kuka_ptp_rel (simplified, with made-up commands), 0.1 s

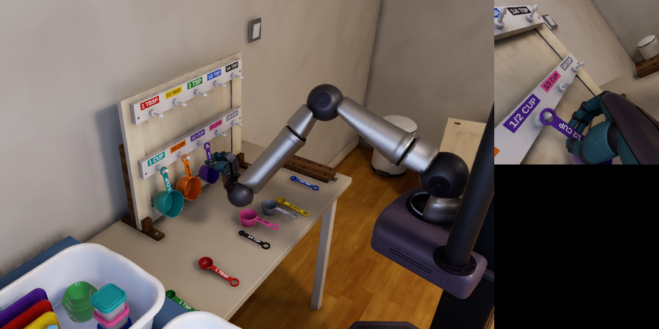R joints -14 70 30 80 49 -85 39, 719 208 165, 97 16 -17, 17 -98 5, 12, tips 14 34 124, 23 61 125, 6 60 125, -10 43 56, -22 41 51. Torso joints 649. Base. Camera -231 987 904, 60 -60 -52, -70 -71 1

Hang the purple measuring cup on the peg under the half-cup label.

PTP_REL {A1 -0.08, A2 0.28, A3 -0.07, A4 -0.57, A5 -0.04, A6 0.23, A7 -0.17}
GRIP(0.0)
